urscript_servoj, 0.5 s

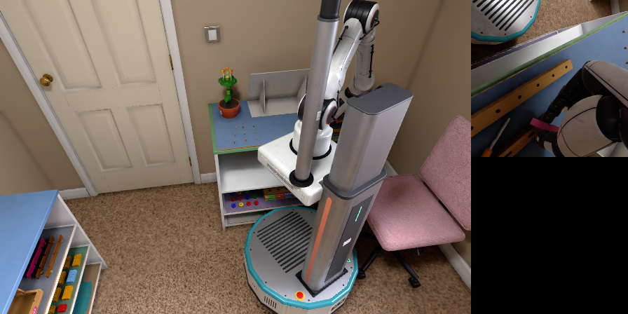R joints 73 34 118 31 46 146, 294 -442 821, 37 -47 -80, 17 88 -43, 1, tips 21 51 176, 23 84 177, 9 63 94, -14 59 84, -30 57 76. Torso joints 576. Base. Camera -574 730 1766, 64 -37 -67, -53 -85 -4
servoj([1.2726, 0.5848, 2.0570, 0.5390, 0.7950, 2.5413])
rq_move(253)
set_thumb([0.021, 0.051, 0.176])
set_index([0.023, 0.084, 0.177])
set_middle([0.009, 0.063, 0.094])
set_ring([-0.014, 0.059, 0.084])
set_little([-0.030, 0.057, 0.076])
set_torso([0.576])
set_base([0.000, 0.000, 0.0000])

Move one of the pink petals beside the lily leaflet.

servoj([1.2303, 0.5191, 2.0625, 0.3551, 0.7987, 2.3966])
rq_move(254)
set_thumb([0.021, 0.055, 0.175])
set_index([0.023, 0.079, 0.176])
set_ring([-0.014, 0.060, 0.083])
set_little([-0.030, 0.058, 0.076])
set_base([0.000, 0.000, 0.0001])
